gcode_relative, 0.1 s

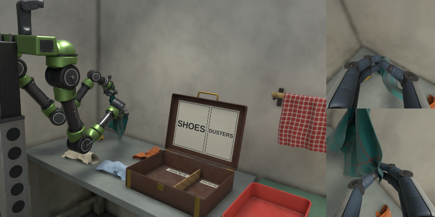R 665 -83 1025, 92 28 -28, 40 -58 72, 0, tips 0 -5 146, 12 5 147, -12 5 147. L 691 74 1147, 67 39 -63, 46 -88 -5, 0, tips 0 7 143, 12 -8 145, -12 -7 145. Base. Camera -730 -1378 1532, 80 56 -23, 58 -81 5

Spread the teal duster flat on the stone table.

T1 G91 G1 X2.6 Y-6.5 Z4.8 A-3.3 B-0.7 C0.8 S0.0
T2 G91 G1 X1.0 Y-0.6 Z-3.8 A-0.4 B1.1 C-1.9 S0.1
